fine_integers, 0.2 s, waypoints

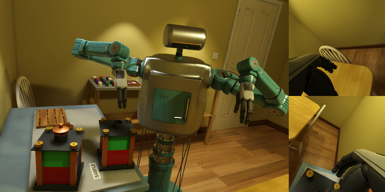R 436 -205 1093, -15 6 -99, 96 23 -14, 39, tips 15 19 124, 24 73 125, 7 74 125. L 379 286 1100, 0 0 -100, -100 0 0, 96, tips 15 12 123, 21 -106 124, 4 -106 125. Base. Camera 1240 -11 1384, -95 -12 -29, -16 98 11
43589,-20488,109307,-18624,-23355,772,3902,1466,1949,12402,2391,7331,12518,684,7371,12516,37876,28550,109970,22196,-22211,-3,9600,1515,1198,12309,2121,-10567,12424,411,-10621,12529,0,0,0

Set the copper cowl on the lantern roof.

42747,-25214,108235,-17459,-23164,867,3911,1483,1944,12399,2413,7300,12486,687,7364,12520,37912,28533,109974,22202,-22211,-11,9600,1515,1198,12309,2121,-10567,12424,411,-10621,12529,11,1,2
